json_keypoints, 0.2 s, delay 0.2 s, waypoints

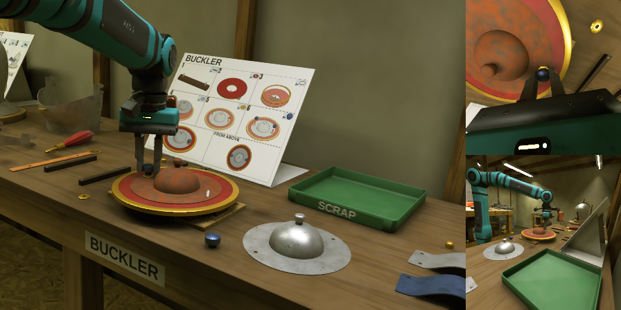R 462 364 59, 0 0 -100, -78 63 0, 23. Camera 58 -403 342, 61 74 -28, 79 -61 7
{"arm": {"points": [462.4, 364.1, 178.8, 479.1, 350.4, 58.8, 445.5, 377.4, 58.8]}}

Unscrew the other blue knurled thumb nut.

{"arm": {"points": [462.1, 364.6, 178.2, 471.4, 368.2, 58.2, 452.7, 360.2, 58.2]}}
